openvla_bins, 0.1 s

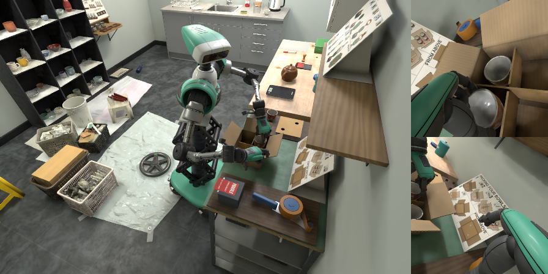R 243 119 1106, 36 59 72, 82 -57 6, 96, tips 15 -12 123, 24 105 125, 6 106 125, -10 40 66, -21 39 60. L 343 17 1444, 3 74 67, -27 -64 72, 46, tips 15 -5 125, 15 -87 126, 6 -45 63, -10 -43 56, -22 -42 51. Base. Camera 1930, -4 -74 -67

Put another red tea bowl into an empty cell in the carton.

128 128 128 128 128 128 255 128 128 128 128 128 128 128 128 128 128 128 128 128 128 128 128 133 132 127 127 127 83 128 128 128 128 128 128 128 128 128 128 128 128 128 128 128 128 128 128
